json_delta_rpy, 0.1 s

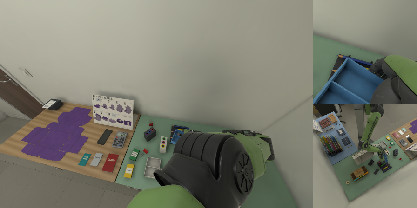R 203 -485 118, 16 18 -97, 28 -95 -13, 96, tips 17 -25 117, 22 116 118, 5 115 121, -12 115 118. Base. Head -49 46. Camera 103 -61 914, 46 -52 -72, -75 -66 0

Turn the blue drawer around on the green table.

{"arm": {"position": {"x": 4.5, "y": 9.6, "z": -1.5}, "rotation": {"roll": 0.5, "pitch": -0.2, "yaw": -4.2}}}
